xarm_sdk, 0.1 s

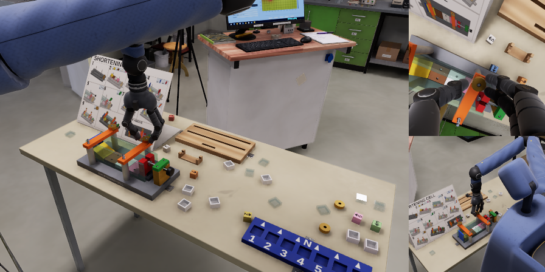R 622 -239 139, 0 -4 -100, 34 -94 4, 32, tips 0 -28 177, 15 26 178, -15 27 178. Base. Camera -103 -864 727, 75 40 -53, 48 -88 2
arm.set_servo_cartesian([622.4, -239.0, 138.9, 177.8, 0.5, 19.7])
arm.set_gripper_position(180)
arm.move_thumb(0.0, -28.3, 176.5)
arm.move_index(15.2, 26.5, 177.8)
arm.move_middle(-15.2, 26.5, 178.0)
base.move(0.0, 0.0, 0.0)

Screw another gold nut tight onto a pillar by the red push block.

arm.set_servo_cartesian([621.1, -239.8, 136.9, 177.9, 0.5, 41.3])
arm.set_gripper_position(179)
arm.move_thumb(0.0, -27.5, 176.5)
arm.move_index(15.2, 26.4, 177.7)
arm.move_middle(-15.2, 26.2, 178.0)
base.move(0.0, 0.1, 0.0)
